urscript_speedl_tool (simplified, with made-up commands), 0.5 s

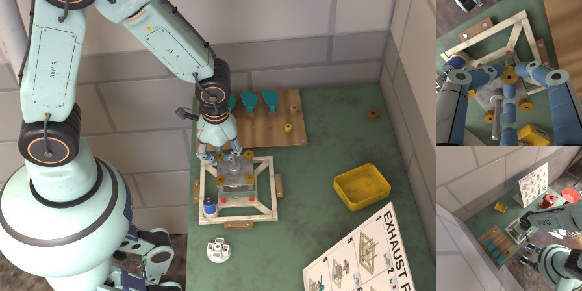R -95 937 753, -5 100 5, 82 1 58, 19, tips 0 -17 146, 15 9 146, -15 10 146. Base. Camera 1035, -8 77 64, 99 10 0

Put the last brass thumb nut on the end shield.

speedl(in_tool([0.000, 0.002, 0.003, -0.03, -0.12, -0.48]), a=5)
rq_move(181)
set_thumb([0.000, -0.041, 0.007])
set_index([0.042, 0.022, 0.010])
set_middle([-0.041, 0.027, 0.011])
set_base([0.000, 0.000, 0.000])
